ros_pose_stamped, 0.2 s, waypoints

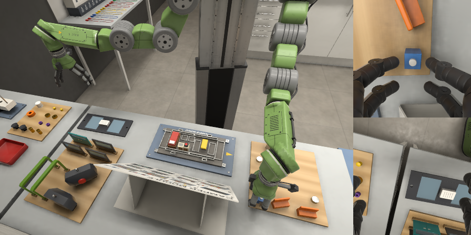R 81 -754 203, 0 0 -100, 0 100 0, 126, tips 18 -74 147, 18 74 147, -18 74 147, -18 -74 147. L 592 41 47, 0 1 -100, 95 -32 0, 33, tips 18 24 147, 18 -24 146, -18 -25 146, -18 25 147. Base. Camera 853 -200 776, -67 -5 -74, -1 100 -6
right_pose: {position: {x: 0.0807, y: -0.7536, z: 0.2032}, orientation: {x: 0.000, y: 1.000, z: -0.002, w: 0.000}}
right_gripper: {position: 0.1261}
right_thumb: {thumb_x: 0.0184, thumb_y: -0.0738, thumb_z: 0.1467}
right_index: {index_x: 0.0184, index_y: 0.0737, index_z: 0.1467}
right_middle: {middle_x: -0.0184, middle_y: 0.0737, middle_z: 0.1467}
right_ring: {ring_x: -0.0184, ring_y: -0.0737, ring_z: 0.1467}
left_pose: {position: {x: 0.5925, y: 0.0408, z: 0.0470}, orientation: {x: -0.812, y: -0.584, z: -0.002, w: 0.002}}
left_gripper: {position: 0.0326}
left_thumb: {thumb_x: 0.0184, thumb_y: 0.0242, thumb_z: 0.1467}
left_index: {index_x: 0.0184, index_y: -0.0244, index_z: 0.1464}
left_middle: {middle_x: -0.0184, middle_y: -0.0251, middle_z: 0.1463}
left_ring: {ring_x: -0.0184, ring_y: 0.0246, ring_z: 0.1467}
base: {forward: 0.0000, left: 0.0000, turn_left: 0.000}

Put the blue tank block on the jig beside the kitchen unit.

right_pose: {position: {x: 0.0804, y: -0.7535, z: 0.2030}, orientation: {x: 0.000, y: 1.000, z: 0.000, w: -0.001}}
right_index: {index_x: 0.0184, index_y: 0.0736, index_z: 0.1467}
right_middle: {middle_x: -0.0184, middle_y: 0.0736, middle_z: 0.1467}
left_pose: {position: {x: 0.5931, y: 0.0407, z: 0.0392}, orientation: {x: -0.813, y: -0.582, z: 0.000, w: 0.004}}
left_gripper: {position: 0.0237}
left_thumb: {thumb_x: 0.0184, thumb_y: 0.0192, thumb_z: 0.1468}
left_index: {index_x: 0.0184, index_y: -0.0194, index_z: 0.1464}
left_middle: {middle_x: -0.0184, middle_y: -0.0214, middle_z: 0.1464}
left_ring: {ring_x: -0.0184, ring_y: 0.0196, ring_z: 0.1467}
base: {forward: -0.0001, left: -0.0004, turn_left: 0.000}
